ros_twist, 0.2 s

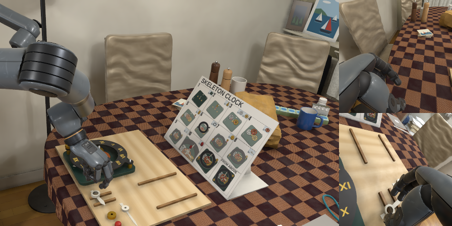R 389 -329 69, 0 0 -100, 48 -88 0, 36, tips 17 21 124, 26 73 124, 6 73 124, -13 40 66. L 496 167 175, 18 -51 -84, -87 -48 10, 13, tips 16 -26 123, 25 -67 125, 6 -43 74, -13 -40 67. Base. Camera -12 -1092 736, 59 68 -44, 79 -61 11

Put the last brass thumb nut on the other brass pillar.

right_twist: {linear: {x: -0.017, y: -0.219, z: -0.026}, angular: {x: 0.02, y: 0.01, z: 0.59}}
right_gripper: {position: 0.036}
right_thumb: {thumb_x: 0.000, thumb_y: 0.000, thumb_z: 0.000}
right_index: {index_x: 0.000, index_y: 0.000, index_z: 0.000}
right_middle: {middle_x: 0.000, middle_y: 0.000, middle_z: 0.000}
right_ring: {ring_x: 0.000, ring_y: 0.000, ring_z: 0.000}
left_twist: {linear: {x: 0.000, y: 0.000, z: 0.000}, angular: {x: 0.00, y: 0.00, z: 0.00}}
left_gripper: {position: 0.014}
left_thumb: {thumb_x: 0.000, thumb_y: 0.000, thumb_z: 0.000}
left_index: {index_x: 0.000, index_y: 0.000, index_z: 0.000}
left_middle: {middle_x: 0.000, middle_y: 0.000, middle_z: 0.000}
left_ring: {ring_x: 0.000, ring_y: 0.000, ring_z: 0.000}
cmd_vel: {linear: {x: 0.000, y: 0.000}, angular: {z: 0.00}}
